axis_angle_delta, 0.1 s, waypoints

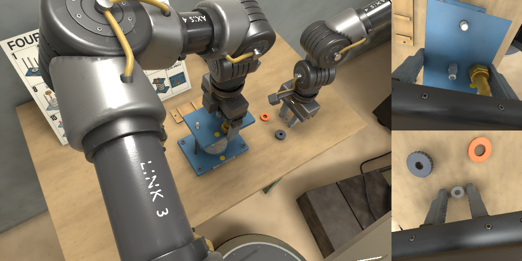R 445 -244 12, 0 0 -100, 100 0 0, 32. L 475 -1 156, 0 0 -100, -100 0 0, 94. Camera 200 243 739, 41 -27 -87, -50 -87 3

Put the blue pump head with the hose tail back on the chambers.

right position: 0.1 0.0 0.0; rotation: -0.06 -0.25 -0.97 0.1; gripper: 1.0
left position: 0.1 0.0 0.1; rotation: -0.46 -0.08 0.88 0.4; gripper: 11.0
